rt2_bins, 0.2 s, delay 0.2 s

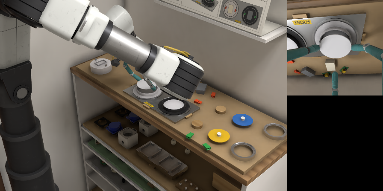R 489 -70 928, 44 -6 -90, 53 82 21, 81, tips 0 -47 199, 41 25 200, -40 23 200. Base. Camera -375 -1000 1688, 56 63 -55, 74 -67 -2

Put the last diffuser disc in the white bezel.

0 128 128 125 128 128 128 141 128 128 128 128 128 128 128 128 128 128 128 128
